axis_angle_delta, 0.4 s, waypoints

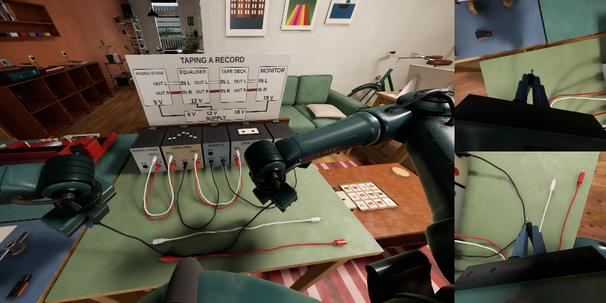R 335 -212 102, 15 -38 -91, -94 -33 -1, 11. L 384 277 100, 21 37 -91, 86 -51 -1, 11. Base. Camera 113 -19 479, 77 -17 -62, -22 -98 0

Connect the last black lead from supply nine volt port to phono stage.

right position: 5.8 5.6 4.3; rotation: -0.02 -0.03 1.00 25.8; gripper: 0.0
left position: 4.9 -1.4 3.4; rotation: 0.00 -0.01 -1.00 25.1; gripper: 0.0
base: 0.0 0.0 0.0
